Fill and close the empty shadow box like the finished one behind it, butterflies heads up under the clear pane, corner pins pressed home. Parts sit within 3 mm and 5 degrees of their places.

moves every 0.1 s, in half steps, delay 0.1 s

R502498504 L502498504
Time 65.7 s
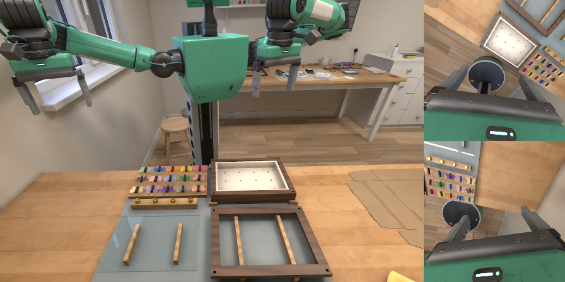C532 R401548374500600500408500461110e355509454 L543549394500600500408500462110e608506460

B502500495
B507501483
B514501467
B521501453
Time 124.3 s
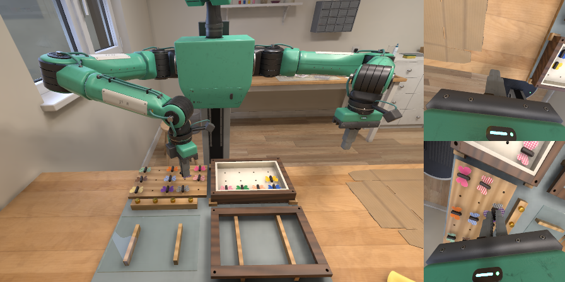C532 R477607375500600499545499411007e391531402 L604592383500600500400500500000e659545458

R597500511500600500500e589498463
R595500513500600500500e590496469
R594500511499600499500e587498475
R594498511500600497500e591500479
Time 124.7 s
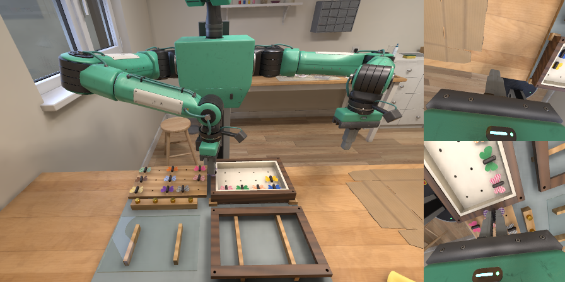C532 R499607377500600499471499404007e411529394 L604592383500600500400500500000e659545458

R595498513501600499500e593500483
R594500511500598500500e596498489
R590500513499594499500
R581498510499584499500
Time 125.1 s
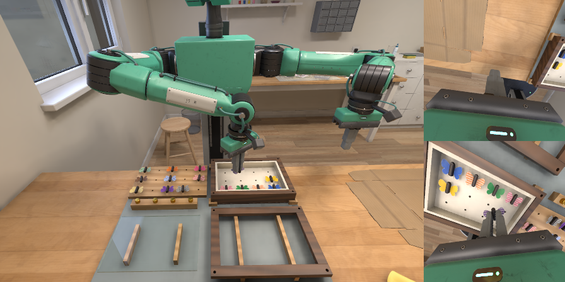C532 R520607379500600500414500450007e431528390 L604592383500600500400500500000e659545458

R561498508500564497500
R538498506500544497500
R516498504499522499500
R503498503500506500500
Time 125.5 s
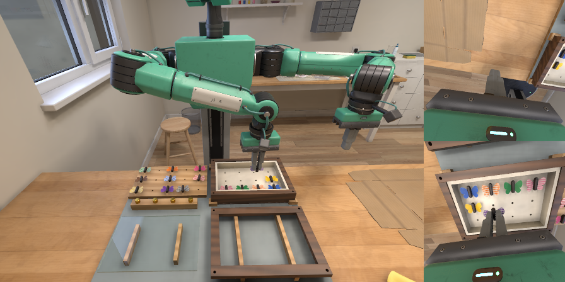C532 R534608380500600500400500498007e445529390 L604592383500600500400500500000e659545458

hold
hold
R496522502e506506500
R494542503e507518498
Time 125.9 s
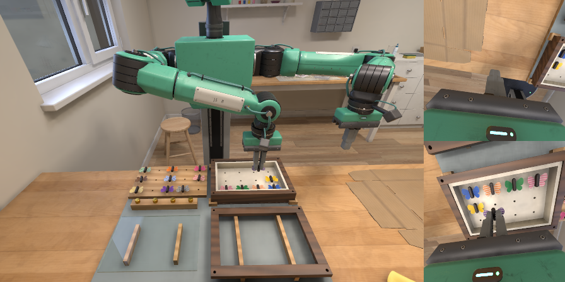C532 R535608381500600500400500500007e445529390 L604592383500600500400500500000e659545458

R497542503
R497532503
R497522503
R497516503
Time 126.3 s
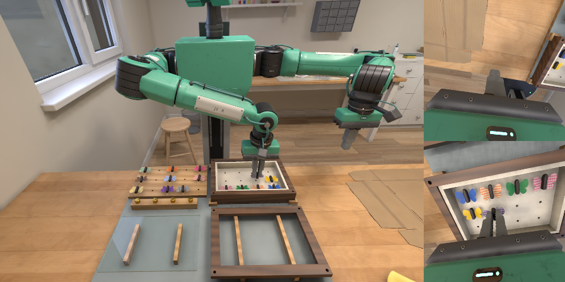C532 R535616381500600500400500500007e446533390 L604592383500600500400500500000e659545458

R499512501
R499512501
hold
hold
